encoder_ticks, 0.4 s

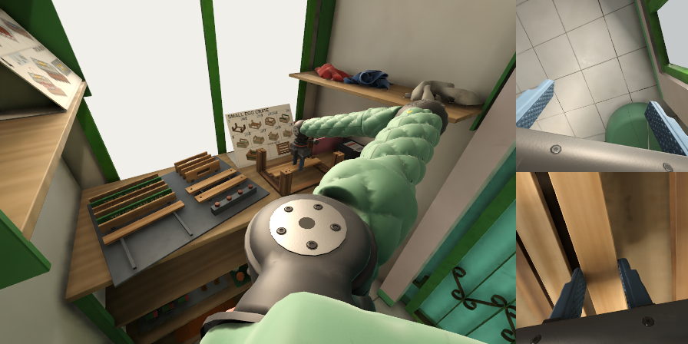R joints 83 119 -108 81 97 -67 -87, 179 -1058 47, 0 0 -100, -74 68 0, 39. L joints -15 76 -3 137 58 -91 60, 456 466 51, 6 17 -98, 25 -96 -15, 110. Torso joints 703. Base. Head -72 34. Camera 80 -88 661, 26 -78 -56, -95 -31 0
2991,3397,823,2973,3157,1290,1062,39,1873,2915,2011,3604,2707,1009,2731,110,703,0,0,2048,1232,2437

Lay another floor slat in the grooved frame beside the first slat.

2996,3386,793,2964,3163,1316,1060,0,1872,2915,2011,3604,2708,1008,2731,110,703,0,0,2048,1232,2437
